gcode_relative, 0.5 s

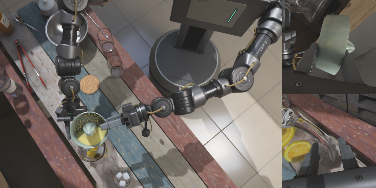R 775 -432 103, 83 25 -50, 29 -96 0, 33. L 714 -304 250, 53 -85 -1, 36 21 91, 42. Camera 787 -155 1073, -25 -6 -97, -25 97 0

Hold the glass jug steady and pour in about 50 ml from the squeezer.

T1 G91 G1 X4.9 Y1.3 Z-2.7
T2 G91 G1 X4.8 Y-5.4 Z0.5 A-0.3 B0.7 C-0.2 S31.9
